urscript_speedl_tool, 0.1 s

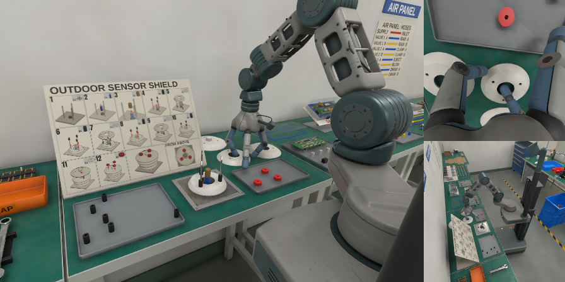R 137 385 800, 0 100 0, -99 0 12, 45, tips 0 -32 157, 124 0 139, 0 32 158, -124 0 138. Base. Camera 411, 2 40 92, 100 -5 0

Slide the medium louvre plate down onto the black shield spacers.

speedl(in_tool([0.004, -0.003, 0.033, 0.00, 0.00, 0.00]), a=5)
rq_move(182)
set_thumb([0.000, 0.000, 0.000])
set_index([0.000, 0.000, 0.000])
set_middle([0.000, 0.000, 0.000])
set_ring([0.000, 0.000, 0.000])
set_base([0.000, 0.000, 0.00])
